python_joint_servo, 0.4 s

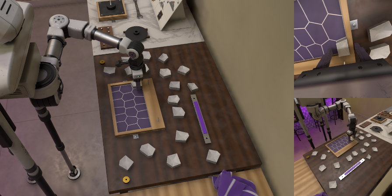R joints -91 96 96 118 87 82 148, 605 231 34, 0 -1 -100, -11 99 -1, 69. Torso joints 639. Base. Camera 574 -752 1154, 5 62 -78, 100 -8 0
arm.servo_j([-1.591, 1.680, 1.668, 2.058, 1.516, 1.428, 2.575])
arm.gripper.move(0.069)
torso.move(0.639)
base.move(0.000, 0.000, 0.000)

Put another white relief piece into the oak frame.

arm.servo_j([-1.590, 1.695, 1.645, 2.058, 1.492, 1.441, 2.575])
arm.gripper.move(0.071)
